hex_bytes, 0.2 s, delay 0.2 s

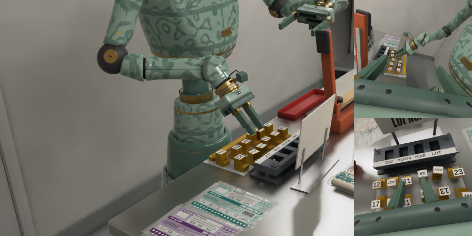R 177 544 1207, 51 75 -43, -64 -1 -77, 34. L 354 329 1462, -73 25 -63, -66 -7 74, 110. Base. Camera 617, -3 38 92, 100 8 0

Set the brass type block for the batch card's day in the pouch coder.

80C7E481E7FA7F680CB0D800800800800800800000800800800
